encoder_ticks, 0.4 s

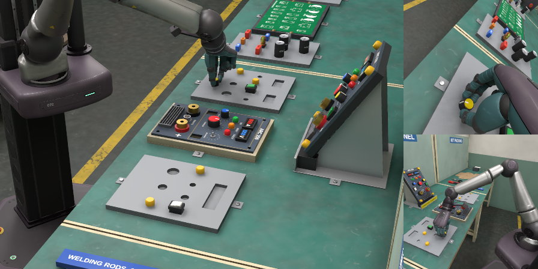R joints -6 42 50 92 7 52 -84, 342 393 29, 0 -1 -100, -60 80 0, 16, tips 15 30 124, 24 61 125, 7 61 125, -10 40 65, -21 39 59. Torso joints 520. Base. Camera 1744 -600 870, -71 48 -51, 56 83 0
1976,2525,2621,3092,2123,2637,1089,16,15,30,124,24,61,125,7,61,125,-10,40,65,-21,39,59,520,0,0,2048

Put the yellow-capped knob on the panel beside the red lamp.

1984,2498,2626,3091,2137,2646,1114,0,16,41,121,23,56,123,6,55,123,-10,40,60,-20,40,55,520,0,0,2048
